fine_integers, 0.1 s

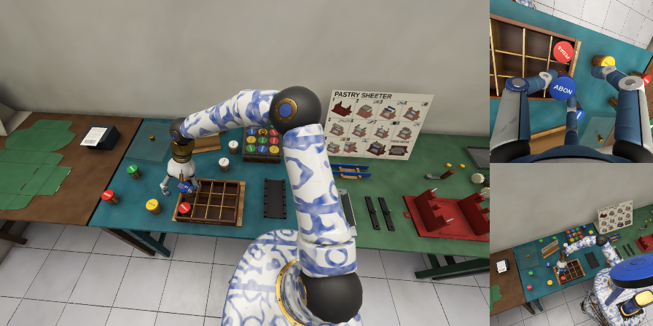R 351 417 141, -22 22 -95, 28 95 15, 55, tips 0 -33 147, 38 21 147, -26 16 147. Base. Camera 12 157 794, 58 5 -81, 8 -100 0
35149,41667,14105,-3855,-28522,-2770,5501,0,-3265,14692,3766,2144,14657,-2612,1582,14746,0,0,0

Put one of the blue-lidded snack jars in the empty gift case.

35123,42037,13078,-3889,-28501,-2520,4036,0,-2385,14468,3792,2139,14652,-1953,521,14417,6,0,3
